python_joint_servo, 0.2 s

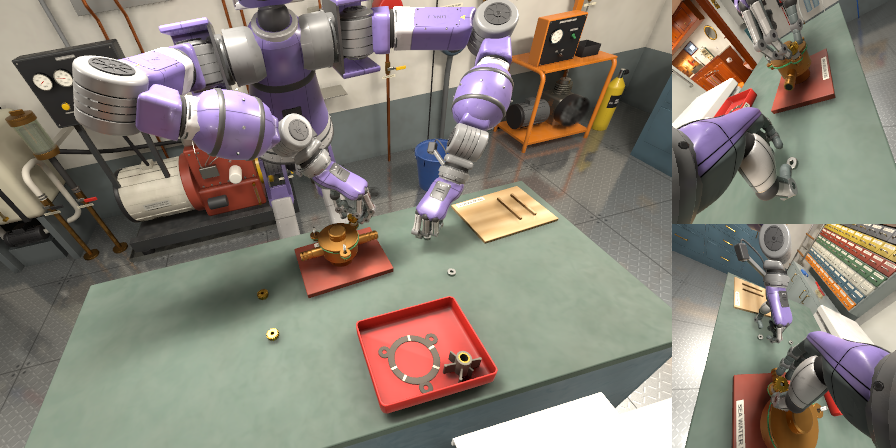R joints 129 24 -122 126 -136 41 -108, 384 51 113, 0 0 -100, 57 82 0, 27, tips 15 26 124, 24 67 126, 6 69 125, -10 40 66. L joints 115 70 -124 112 96 -23 -31, 417 225 23, 0 0 -100, -50 87 0, 16, tips 17 -26 106, 17 -69 108, 6 -44 74, -10 -40 66. Torso joints 433. Base. Camera 952 -94 607, -74 14 -66, 28 95 -12
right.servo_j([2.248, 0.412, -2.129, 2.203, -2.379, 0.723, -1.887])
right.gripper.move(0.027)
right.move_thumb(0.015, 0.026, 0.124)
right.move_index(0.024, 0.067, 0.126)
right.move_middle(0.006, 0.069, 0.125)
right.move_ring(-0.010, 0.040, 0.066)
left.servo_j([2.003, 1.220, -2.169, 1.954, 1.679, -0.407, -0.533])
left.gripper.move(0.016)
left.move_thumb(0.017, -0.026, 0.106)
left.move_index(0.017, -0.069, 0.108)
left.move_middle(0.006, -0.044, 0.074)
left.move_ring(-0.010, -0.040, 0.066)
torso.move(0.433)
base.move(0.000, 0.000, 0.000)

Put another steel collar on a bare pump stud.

right.servo_j([2.245, 0.413, -2.126, 2.205, -2.382, 0.732, -1.878])
right.gripper.move(0.017)
right.move_thumb(0.015, 0.031, 0.124)
right.move_index(0.024, 0.060, 0.125)
right.move_middle(0.006, 0.064, 0.125)
right.move_ring(-0.010, 0.041, 0.066)
left.servo_j([1.971, 1.205, -2.163, 1.928, 1.705, -0.389, -0.577])
left.move_middle(0.006, -0.044, 0.073)
left.move_ring(-0.010, -0.040, 0.065)
